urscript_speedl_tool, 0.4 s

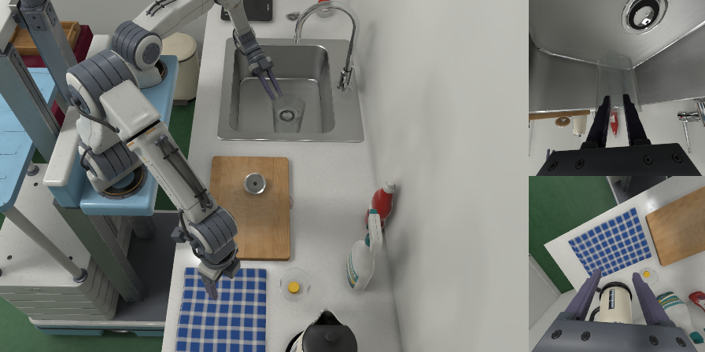R -80 917 350, 0 100 0, 51 0 86, 58. L 56 1200 1178, 48 54 -70, 83 -1 56, 22. Camera 2110, 1 83 56, 100 -1 0

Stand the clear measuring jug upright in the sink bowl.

speedl(in_tool([0.000, 0.000, 0.000, 0.00, 0.00, 0.00]), a=5) # right
rq_move(69) # right
speedl(in_tool([0.073, 0.000, 0.047, 0.01, -0.01, -0.01]), a=5) # left
rq_move(96) # left
